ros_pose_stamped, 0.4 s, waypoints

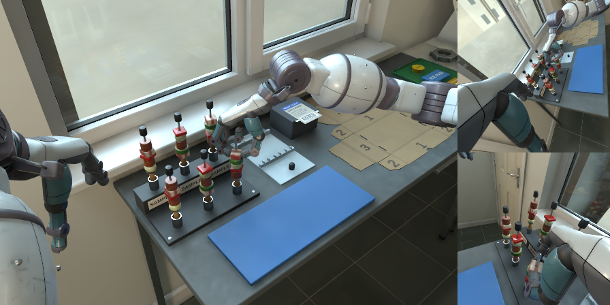R 724 -37 939, -17 30 -94, 88 48 -1, 11, tips 24 35 133, 26 78 135, 9 56 79. L 693 384 1117, 0 0 -100, -54 84 0, 119, tips 22 14 152, 30 -130 154, 6 -130 154. Base. Camera 207 548 1576, 53 -57 -62, -75 -66 -3
right_pose: {position: {x: 0.7241, y: -0.0365, z: 0.9388}, orientation: {x: -0.504, y: -0.846, z: -0.086, w: 0.150}}
right_gripper: {position: 0.0112}
right_thumb: {thumb_x: 0.0245, thumb_y: 0.0354, thumb_z: 0.1330}
right_index: {index_x: 0.0262, index_y: 0.0775, index_z: 0.1352}
right_middle: {middle_x: 0.0089, middle_y: 0.0563, middle_z: 0.0788}
left_pose: {position: {x: 0.6931, y: 0.3839, z: 1.1173}, orientation: {x: 0.280, y: -0.960, z: 0.000, w: 0.001}}
left_gripper: {position: 0.1190}
left_thumb: {thumb_x: 0.0215, thumb_y: 0.0135, thumb_z: 0.1519}
left_index: {index_x: 0.0299, index_y: -0.1297, index_z: 0.1536}
left_middle: {middle_x: 0.0058, middle_y: -0.1302, middle_z: 0.1545}
base: {forward: 0.0000, left: 0.0000, turn_left: 0.000}

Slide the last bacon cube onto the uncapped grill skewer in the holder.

right_gripper: {position: 0.0125}
right_thumb: {thumb_x: 0.0245, thumb_y: 0.0343, thumb_z: 0.1330}
right_index: {index_x: 0.0263, index_y: 0.0786, index_z: 0.1352}
right_middle: {middle_x: 0.0089, middle_y: 0.0564, middle_z: 0.0788}
left_pose: {position: {x: 0.6937, y: 0.3839, z: 1.1167}, orientation: {x: 0.280, y: -0.960, z: 0.000, w: 0.001}}
base: {forward: -0.0001, left: 0.0001, turn_left: 0.000}
